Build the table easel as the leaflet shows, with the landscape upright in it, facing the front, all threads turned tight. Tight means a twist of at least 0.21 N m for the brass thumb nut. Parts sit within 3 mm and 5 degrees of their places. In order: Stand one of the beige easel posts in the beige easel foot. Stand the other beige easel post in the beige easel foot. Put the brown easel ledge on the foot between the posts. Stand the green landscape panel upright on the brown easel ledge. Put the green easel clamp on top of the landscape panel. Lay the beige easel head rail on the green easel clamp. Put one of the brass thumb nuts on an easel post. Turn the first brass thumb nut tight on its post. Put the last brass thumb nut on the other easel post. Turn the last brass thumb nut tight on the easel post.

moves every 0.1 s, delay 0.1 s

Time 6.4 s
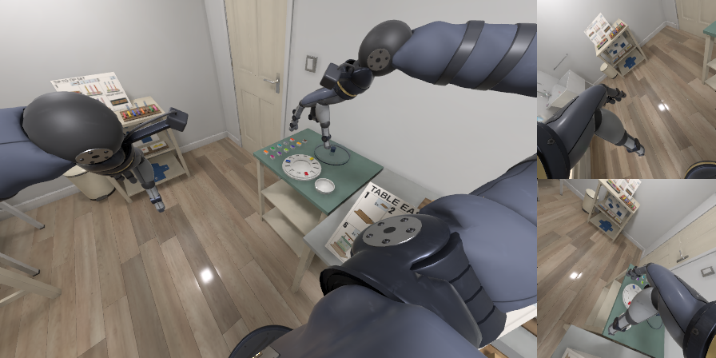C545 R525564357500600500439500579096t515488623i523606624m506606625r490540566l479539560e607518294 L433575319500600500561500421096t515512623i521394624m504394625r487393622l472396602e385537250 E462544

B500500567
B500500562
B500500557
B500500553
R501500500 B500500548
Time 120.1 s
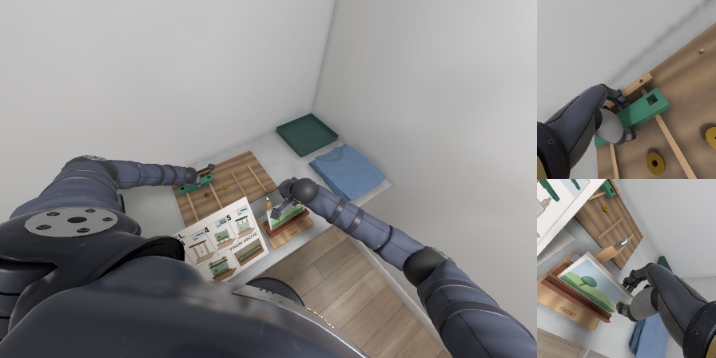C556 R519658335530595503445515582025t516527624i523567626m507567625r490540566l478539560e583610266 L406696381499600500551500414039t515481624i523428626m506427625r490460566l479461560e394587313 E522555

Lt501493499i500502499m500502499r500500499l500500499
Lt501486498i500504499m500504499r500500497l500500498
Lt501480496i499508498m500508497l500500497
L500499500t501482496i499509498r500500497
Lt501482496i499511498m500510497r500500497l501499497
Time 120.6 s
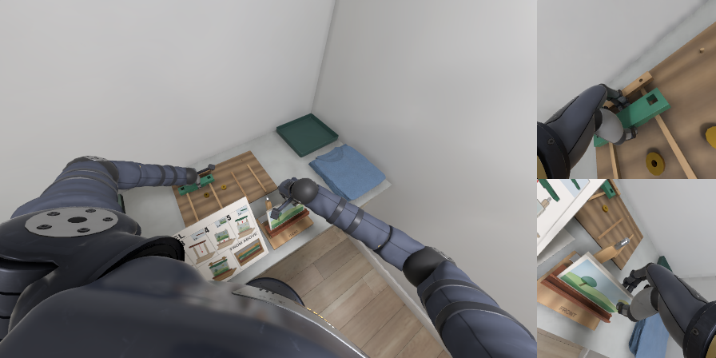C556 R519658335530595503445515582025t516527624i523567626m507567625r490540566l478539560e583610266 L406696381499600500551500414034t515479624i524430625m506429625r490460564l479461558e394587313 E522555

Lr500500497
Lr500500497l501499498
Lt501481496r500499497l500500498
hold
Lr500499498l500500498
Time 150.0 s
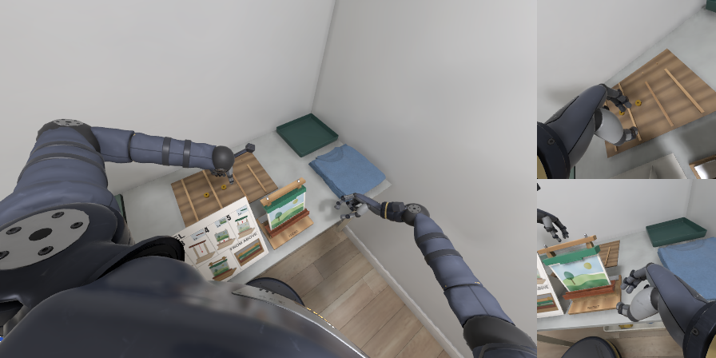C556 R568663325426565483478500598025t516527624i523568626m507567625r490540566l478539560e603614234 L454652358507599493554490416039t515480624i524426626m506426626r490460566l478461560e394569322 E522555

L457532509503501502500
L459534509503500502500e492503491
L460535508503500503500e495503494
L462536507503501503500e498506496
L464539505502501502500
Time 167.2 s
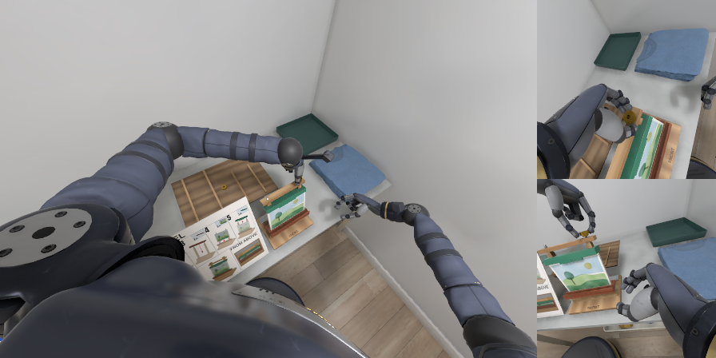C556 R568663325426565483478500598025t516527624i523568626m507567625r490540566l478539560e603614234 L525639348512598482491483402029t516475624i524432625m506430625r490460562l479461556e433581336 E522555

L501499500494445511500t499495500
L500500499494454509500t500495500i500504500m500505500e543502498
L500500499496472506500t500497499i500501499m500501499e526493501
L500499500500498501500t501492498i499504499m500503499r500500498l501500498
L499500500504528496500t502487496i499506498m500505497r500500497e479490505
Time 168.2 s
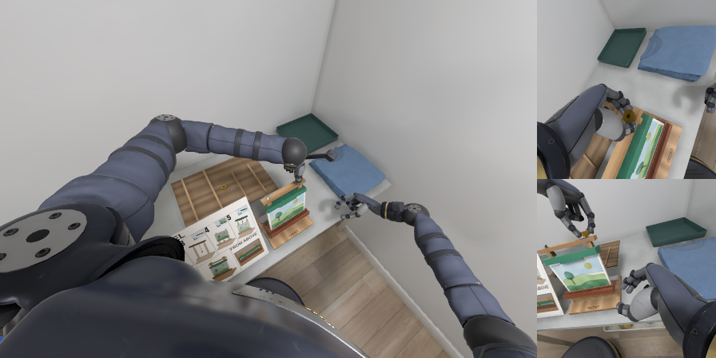C556 R568663325426565483478500598025t516527624i523568626m507567625r490540566l478539560e603614234 L525639348511598482477485404019t516470624i524434625m506436625r490460561l479460555e436578338 E522555

L500500499506549490500e468488495
L499500500505544491500t500490497i499507498m500504498r500500498l500500498
L499499501503530493500t500496499i500502499m500501499r500499500l501500500
L500499501502513496500t500501500i500499500m500499500r500500501l500500501
L501499500499490502500t500502500i500498500m500498500
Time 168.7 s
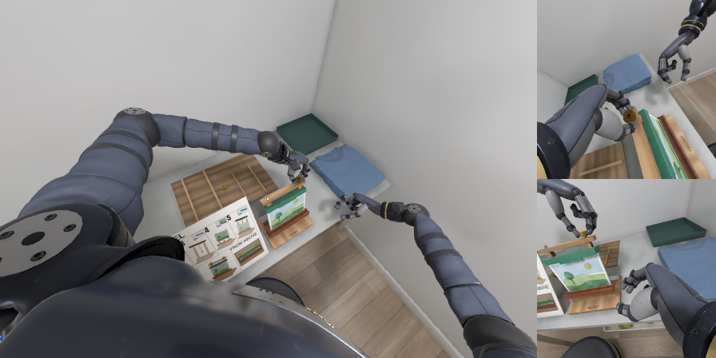C556 R568663325426565483478500598025t516527624i523568626m507567625r490540566l478539560e603614234 L525639347511598482417500444021t516470624i524434625m506436625r490459559l479460553e421572336 E522555

L501500499496469506500t500503500i500497500m500497500
L501500499494456507500t500503500i500496500m500496500
L501499500494449509500i500498500
L501499501494446510500
L502500500494445510500t500502500r500500502l500500502e549511504
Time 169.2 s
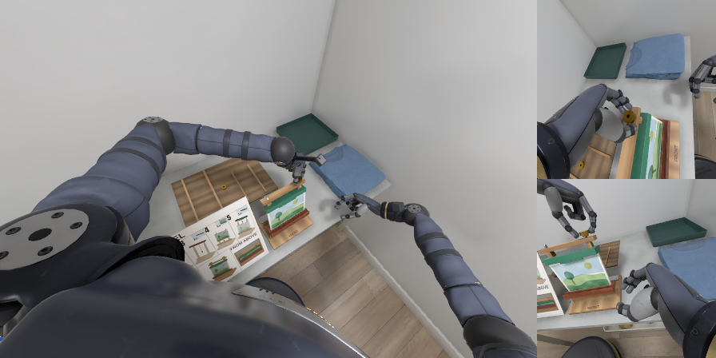C556 R568663325426565483478500598025t516527624i523568626m507567625r490540566l478539560e603614234 L525639348512598482471486406029t516474624i524430625m506431625r490460560l478460554e429578336 E522555

L501500500494445511500t499496500i500505500m500504500r500500506l501501505
L501500500494445511500
L500500499494454510500i500505500m500504500e543503498
L500500499496472506500i499500500m500499500e526494501
L500499500500498501500t501493498i499503499m500502499r500500499l500499499
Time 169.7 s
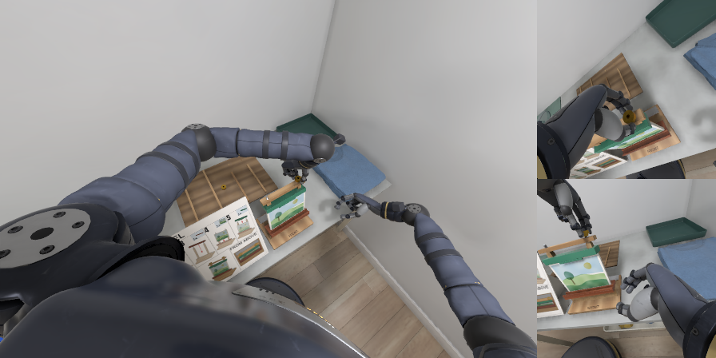C556 R568663325426565483478500598025t516527624i523568626m507567625r490540566l478539560e603614234 L525639348512598482555478419023t514472624i524434625m506434625r490460566l479461559e452583336 E522555

L499500500504527495500t502489496i499505498m500504498r500500497l500500497e479490505
L498500500506547492500t502490497l501500497
L498500499506554490500t501489497i499508498m500505499r500500497l501499497
L499499500506555490500t500488497m500505499r500500497l501499497
L499499500507555490500r500500497
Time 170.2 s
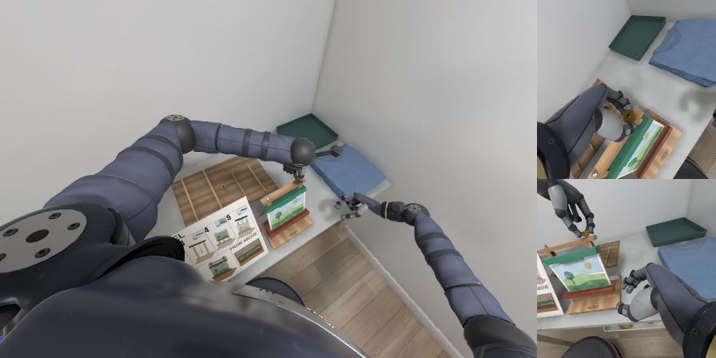C556 R568663325426565483478500598025t516527624i523568626m507567625r490540566l478539560e603614234 L525639348512598482508481402020t516469623i523434625m506435624r490460563l479461556e441578338 E522555

L500499500507553490500r500500497l500500498
L499500499506549490500r500499497l500500498
L499500499505544491500t500490498i500506499m500503499r500500498e478483498
L500499501503530493500t500496499i500502499m500501499r500500501l501500500
L500499501502513496500t500501500i500499500m500499500l500500501
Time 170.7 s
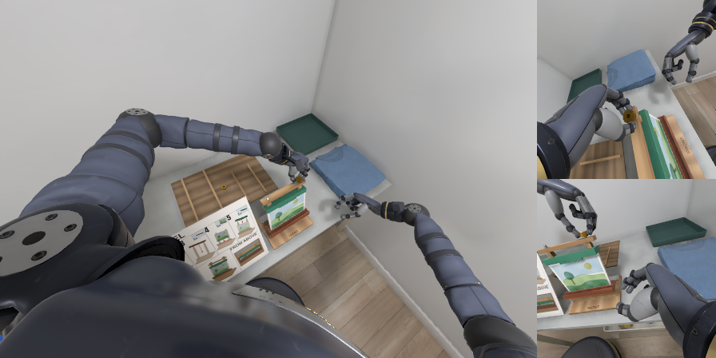C556 R568663325426565483478500598025t516527624i523568626m507567625r490540566l478539560e603614234 L525639347511598482420498440020t516470624i524434625m506436625r491460558l479460552e422573336 E522555

L500500500499490502500t500502500i499498500m500498500e501509498
L500500499496469506500t500503500i500497500m500497500l500500501
L501499499494456507500i500497500m500497500
L501499500494450509500i500499500
L502500501494446510500t500502500r500500501l500500501e543513505
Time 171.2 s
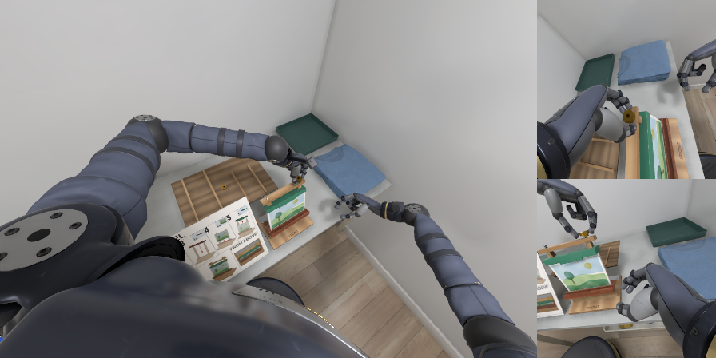C556 R568663325426565483478500598025t516527624i523568626m507567625r490540566l478539560e603614234 L525639347512598481452489413027t516473624i524430625m506432625r491460560l479460554e425576336 E522555

L502500501494445510500t500502500m500499500r500500502l500500502
L501499501494445511500t500502500l500500503e552510501
L500500499494445511500t500502500r500500502l500500503
L500500499495454510500r500500502e543502498
L500500499497472506500i500499500l500500502e527496500
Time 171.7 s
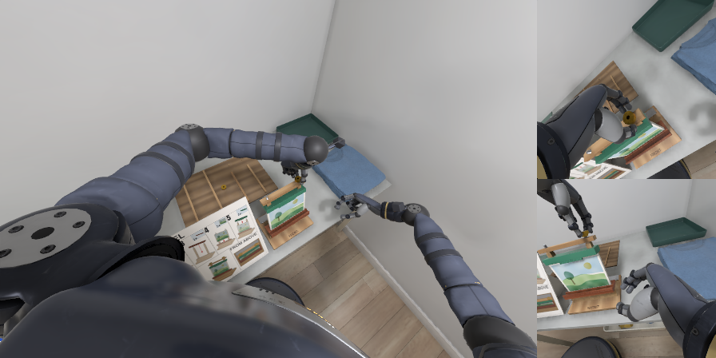C556 R568663325426565483478500598025t516527624i523568626m507567625r490540566l478539560e603614234 L525639347513598482549478415030t515476624i523431625m506431625r491460562l479460557e448583336 E522555

L500499500499488503500r499500502
L499500499499496501500r499500502
Lr500500502l500500501
hold
Lr500500501
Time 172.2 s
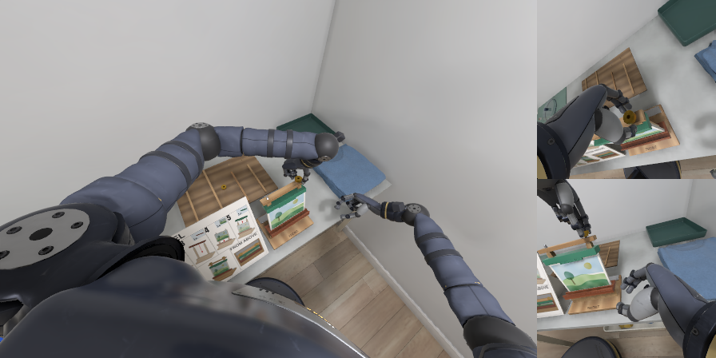C556 R568663325426565483478500598025t516527624i523568626m507567625r490540566l478539560e603614234 L525639347512598482564479426031t515476624i523430625m506431625r490460566l478460559e456582336 E522555

hold
hold
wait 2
L501500500501503500500t500496500i500505500m500504500e499495502
L501500500501506499500
L501500500500506499500i500505500m500504500
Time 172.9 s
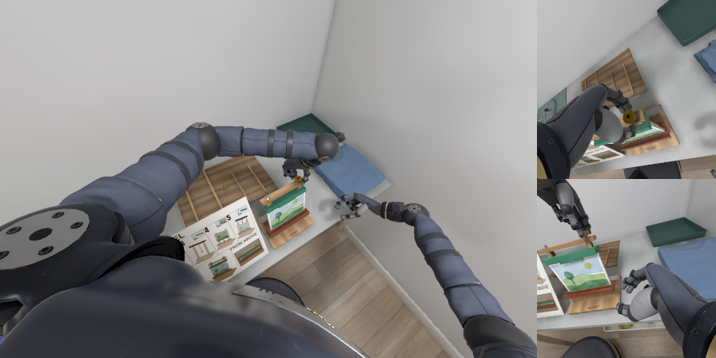C556 R568663325426565483478500598025t516527624i523568626m507567625r490540566l478539560e603614234 L525639347512598482562479425029t515475624i523431625m506431625r490460566l478460559e456582336 E522555

L500500500501508499500t499497500i500503500m500503500
L499500500503524495500t500498500i500501500m500501500
L499500500505541492500t500493498i500503499m500502499r500500498l501500498
L499500500506550491500t501488497i499505498m500503498r500500497e456489503
L499500500506552490500t500488496i499506498m500505498r500500497l501500497
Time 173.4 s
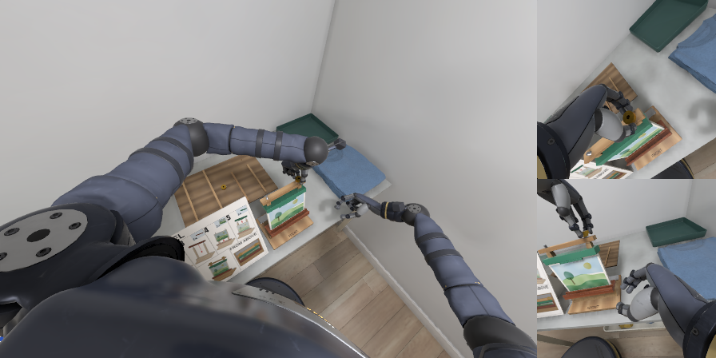C556 R568663325425564483478500598025t516527624i523568626m507567625r490540566l478539560e602614234 L525639348512598482529480407022t516472624i524435625m506435625r490460566l479460559e446579338 E522555

L499499500506552490500r500500497e454489497
L499499500506551490500t499489497i499506499m500507498r500500497l500500498
L499499500506548491500r500500497l500500498e467486496
L499499500505545491500e478480499
L500499501504534493500t500495499i500502499m500503499r500500499
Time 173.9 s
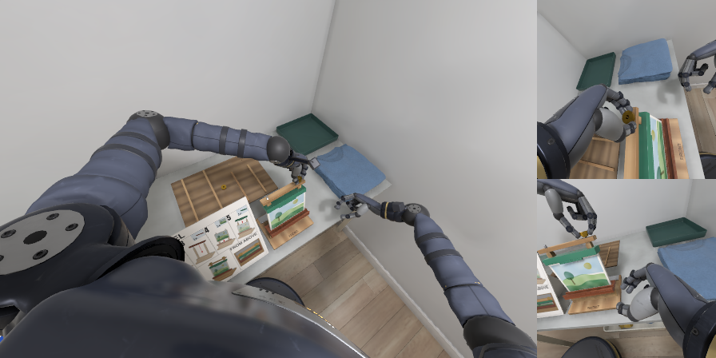C556 R568663325426565483478500598025t516527624i523568626m507567625r490540566l478539560e603614234 L525639347511598482445491417019t516470623i523436625m506435625r490460561l479460556e425573337 E522555

L500499502502518495500t500499500i500499500m500499500r500500502l500500501
L501499500499496500500t500501500i500498500m500498500e499508498
L500500499496472505500t500502500i500497500m500497500r500500501e504528494
L500500499495456508500m500497500
L500499501494448509500i500498500
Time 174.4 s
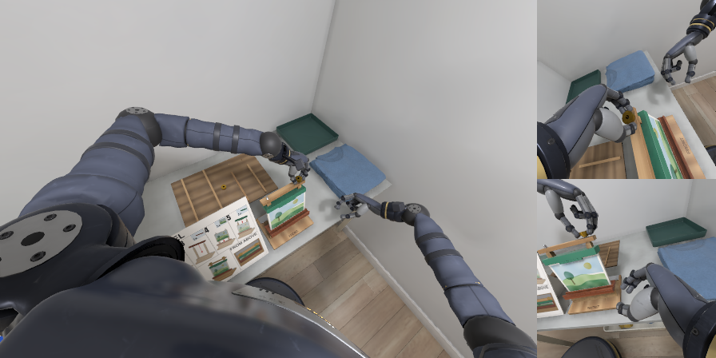C556 R568663325426565483478500598025t516527624i523568626m507567625r490540566l478539560e603614234 L525639347511598482428495431024t517472624i523434625m506433625r490460562l478460556e423574336 E522555

L501499501494445510500
L502500501494444511500t499501500i500498500r500500502l500500501e550510505
L502500500494444511500t498497500i500504500m500504500r500499505l500501504e553504504
L501500500494445511500
L500500499494453510500m500504500e544502498
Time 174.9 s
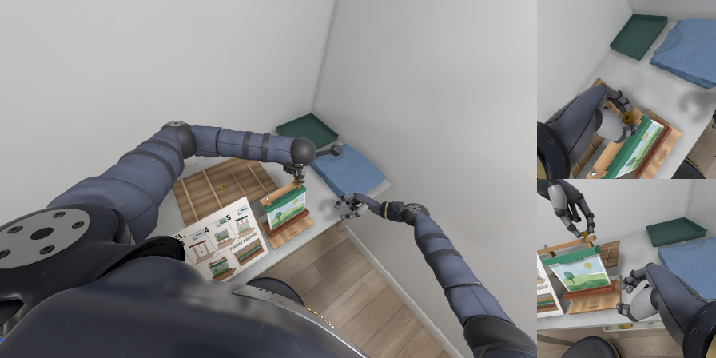C556 R568663325426565483478500598025t516527624i523568626m507567625r490540566l478539560e603614234 L525639348513598482520480404026t516473624i523432625m506432625r490460564l478461557e443582337 E522555

L500500499496470507500t501497500i500499500m500500499e528495500
L500499500500495502500t502492498i500501499m500503499r500500497l501499498
L499500500504525496500t502487496i499504498m500505497e480490505
L498500500506546491500t501489497m499507498r500500497l501499497
L498499500506554490500t500489497i499506499m499508498r500500497
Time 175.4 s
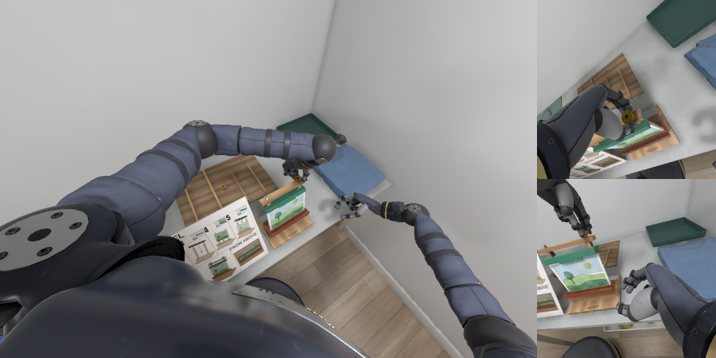C556 R567663325425564483478500598025t516527624i523568626m507567625r490540566l478539560e602614234 L525639348512598482548479415020t517469624i523435625m506433625r490459564l479460558e451580337 E522555

L498499500506555490500t499490497i500506499m500507498l500500498
L499499500507555490500r500500497l500500498
L500499500507554490500t498489497r500500497l500500498
L499500500506550490500e466487495
L499500500505545491500t498490497i499504499m500505498r500500498l500500498
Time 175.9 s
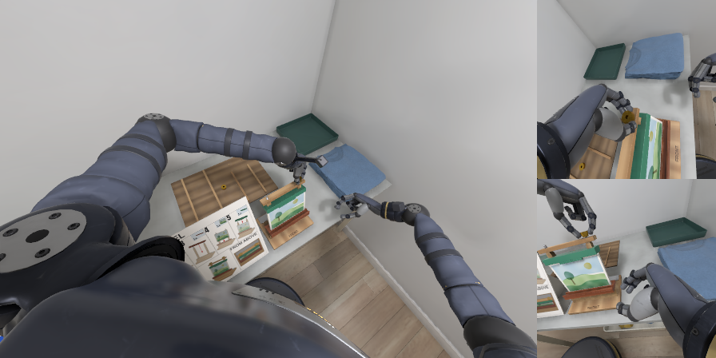C556 R568663325426565483478500598025t516527624i523568626m507567625r490540566l478539560e603614234 L525639347511598482451489413019t517469624i524436625m506435625r490460560l479460554e428576337 E522555

L499499501504532493500t500496499i500502500m500502499r500499500l501500500
L500499501502516496500t501500500i500499500m500499500r500500501l500500501
L501499500499492501500t501502500i500498500m500498500
L500500500496470505500t500503500i500497500m500497500
L500500500495457507500i500497500m500497500
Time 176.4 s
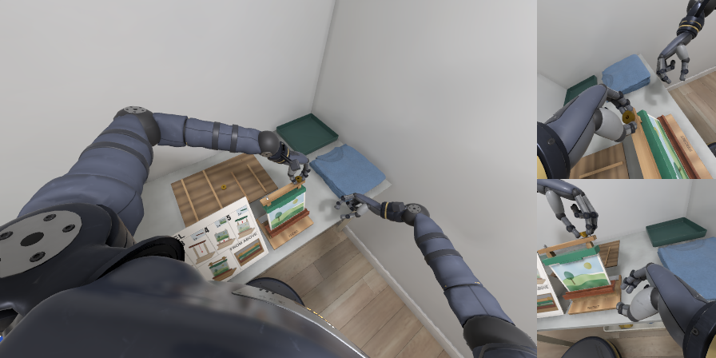C556 R568663325426565483478500598025t516527624i523568626m507567625r490540566l478539560e603614234 L525639347511598482420498440022t517471624i524435625m506433625r491460560l479460554e422572336 E522555

L501500500494450509500
L501500500494446510500t500501500m500499500
L502500500494445511500t499502500i500499500r500500502l500500501e549512504
L502500500494445511500t498496500i500504500m500505500r499500506l500501505
L501499500494445511500t498497500e551509498
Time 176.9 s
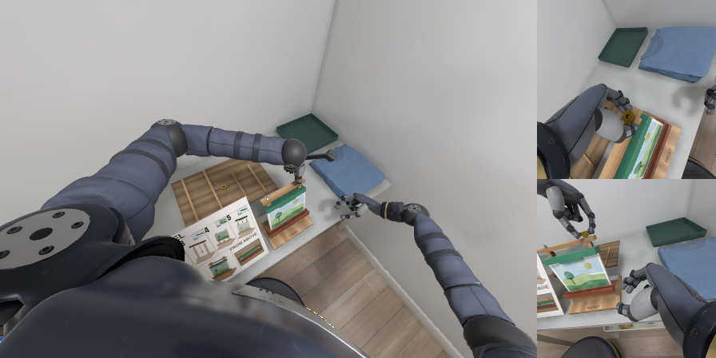C556 R568663325426565483478500598025t516527624i523568626m507567625r490540566l478539560e603614234 L525639347513598482500482402028t517474624i524432625m506430625r491460560l478460555e438580337 E522555

L500500499494453510500t499497500m500505500e543502498
L500500499496471506500i499500500m500500499r500500501e527495500
L500500500499495502500t501492498i499502499m500502498r500500498l501500499
L499499500503525496500t502487497i499504499m499505498r500500497l501499497
L498500499505546492500
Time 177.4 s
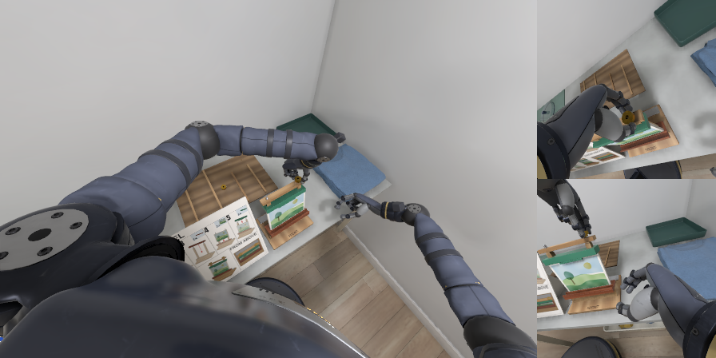C556 R568663325425564483478500598025t516527624i523568626m507567625r490540566l478539560e602614234 L525639348512598482560479423022t515471624i523435625m507433625r490460565l478461559e454581336 E522555

L498499499506554490500i500506498m500507498r500500497l501500497
L499499500507556490500t499489497i500507498m500507498r500500497l500500498
L499500500507556489500i499507498l500500498e451490496
L499500500507554489500r500499497l500499498
L499499500506549490500l500499498
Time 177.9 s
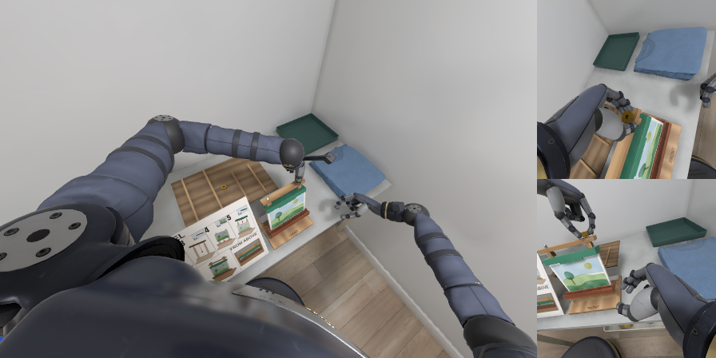C556 R568663325426565483478500598025t516527624i523568626m507567625r490540566l478539560e603614234 L526639347511598482479484403019t517469624i524436625m506435625r490460561l479460555e432577337 E522555

L499499500505545491500t499490497i500505499m500505498e478484498
L500499501504532493500t500496499i500502500m500502500r500501500
L500499501502516496500t500501500i500499500m500499500r500501501l500501501
L500500500499492501500t500502500i500498500m500498500
L500500500496470505500t500503500i500497500m500497500r500500501
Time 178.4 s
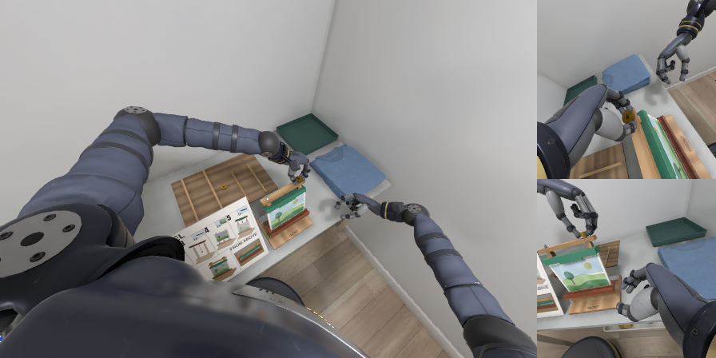C556 R568663325426565483478500598025t516527624i523568626m507567625r490540566l478539560e603614234 L525639347511598482417499444020t517470624i524436625m506434625r490460559l478459553e422571336 E522555

L501499499495457508500t500503500i500497500m500497500
L501499500495451509500
L501500501494447510500i500500499
L502500500494445510500t499502500i499500500r500500502l501500502e548512504
L501500500494445511500i500499500r500499503l501501502
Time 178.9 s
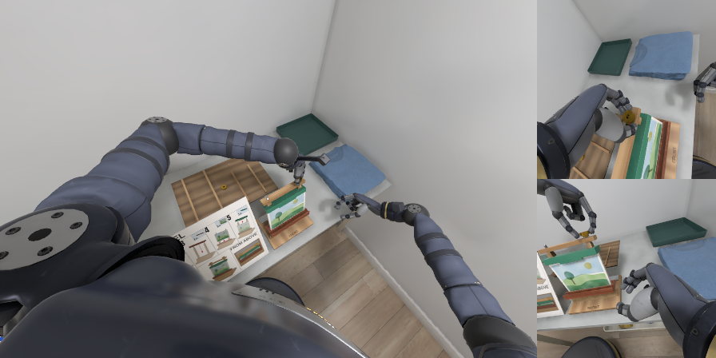C556 R568663325426565483478500598025t516527624i523568626m507567625r490540566l478539560e603614234 L525639348512598482479484404028t517474624i524432625m506430625r490460560l478460554e433579337 E522555

L501499500494445511500i500498501r500499503l501501503
L501500499494452510500t499501500r500499503e544503497
L500501498496471507500r500500502l500500502e528494500
L500500500498487503500t499501500r500500502l500500502
L499500500
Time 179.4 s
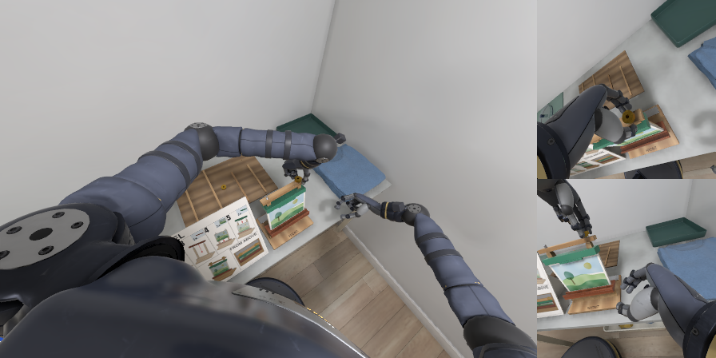C556 R568663325426565483478500598025t516527624i523568626m507567625r490540566l478539560e602614234 L525639347512598482561479424031t516476624i523430625m506430625r490459564l479461558e455582336 E522555

Lr500501501l500500501
hold
hold
hold
hold
